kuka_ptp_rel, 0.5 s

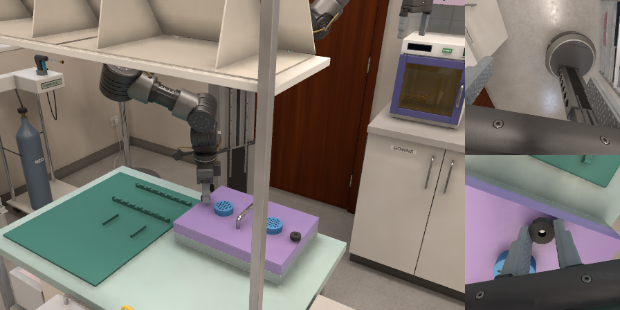R joints 75 66 -104 122 -68 -20 85, 353 -403 89, 0 1 -100, -85 53 0, 27. L joints -12 140 27 114 -73 46 139, 399 413 511, 0 0 -100, 0 -100 0, 110. Torso joints 928. Base. Camera 1314 -958 760, -75 51 -43, 56 83 1

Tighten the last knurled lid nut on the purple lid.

R: PTP_REL {A1 -1.24, A2 0.16, A3 1.72, A4 0.32, A5 -0.73, A6 -0.58, A7 58.43}
R: GRIP(17.2)
L: PTP_REL {A1 0.12, A2 -0.07, A3 -0.11, A4 -0.03, A5 -0.08, A6 0.02, A7 -0.17}
